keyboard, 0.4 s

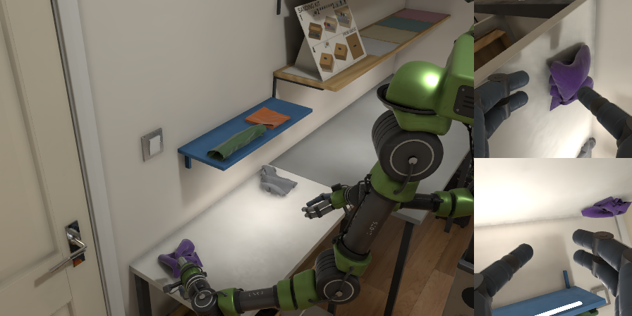R 255 933 1291, -82 53 21, -31 -11 -94, 40, tips 0 -29 146, 12 28 146, -12 28 146. L -155 1032 1062, -33 64 70, -28 -77 58, 49, tips 0 34 146, 12 -32 147, -12 -33 147. Camera 1093, 1 50 87, 100 -1 0

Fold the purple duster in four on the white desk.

L> a1 r7 w3 i2 q11
